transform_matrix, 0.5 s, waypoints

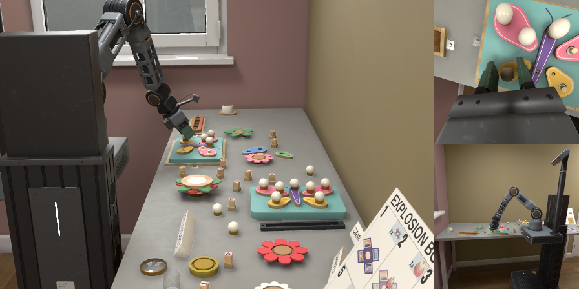R 477 -264 61, 22 -50 -84, -92 -39 0, 36. Base. Camera -1394 -434 612, 95 3 -30, 3 -100 -2
matrix: 0.328 -0.919 0.219 0.477 -0.769 -0.394 -0.504 -0.264 0.549 -0.004 -0.836 0.061; gripper: 0.036
base: 0.000 0.000 0.000

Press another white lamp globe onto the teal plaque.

matrix: 0.324 -0.920 0.222 0.438 -0.768 -0.393 -0.506 -0.322 0.553 -0.006 -0.833 0.106; gripper: 0.049
base: -0.001 0.000 0.000
